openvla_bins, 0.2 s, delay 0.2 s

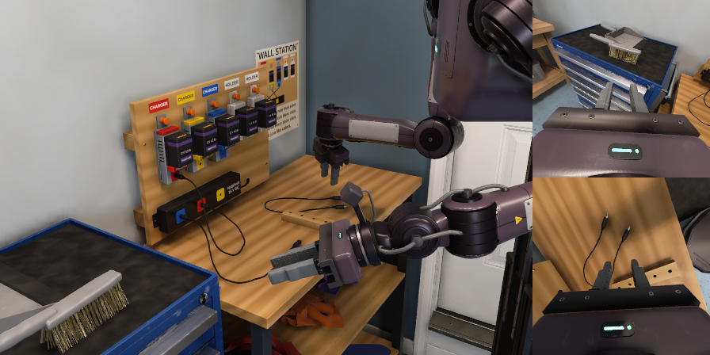R 187 -2 1576, 3 77 63, 53 52 -67, 36. L 18 139 807, -92 31 23, 11 -38 92, 30. Base. Camera 719, -3 -93 -37

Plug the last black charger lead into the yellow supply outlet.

135 129 151 115 150 143 82 128 128 128 128 128 128 70 128 128 128
